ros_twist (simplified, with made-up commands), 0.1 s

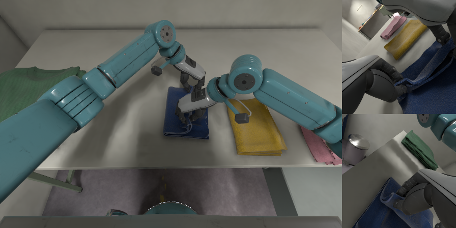R 419 -57 853, 0 0 -100, 10 100 0, 0, tips 12 45 122, 19 54 124, 4 57 126. L 550 -72 851, 1 0 -100, 10 99 0, 0, tips 17 -43 122, 22 -57 125, 4 -53 123. Base. Head 0 57. Camera 160 0 1294, 54 0 -84, 0 -100 0

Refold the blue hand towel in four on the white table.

right_twist: {linear: {x: 0.000, y: -0.012, z: -0.011}, angular: {x: 0.00, y: 0.00, z: 0.00}}
right_gripper: {position: 0.000}
right_thumb: {thumb_x: 0.000, thumb_y: 0.000, thumb_z: 0.000}
right_index: {index_x: 0.000, index_y: 0.000, index_z: 0.000}
right_middle: {middle_x: 0.000, middle_y: 0.000, middle_z: 0.000}
left_twist: {linear: {x: 0.000, y: -0.022, z: -0.008}, angular: {x: 0.00, y: 0.00, z: 0.00}}
left_gripper: {position: 0.000}
left_thumb: {thumb_x: 0.000, thumb_y: 0.000, thumb_z: 0.000}
left_index: {index_x: 0.000, index_y: 0.000, index_z: 0.000}
left_middle: {middle_x: 0.000, middle_y: 0.000, middle_z: 0.000}
cmd_vel: {linear: {x: 0.000, y: 0.000}, angular: {z: 0.00}}
head: {pan: 0.00, tilt: 0.00}
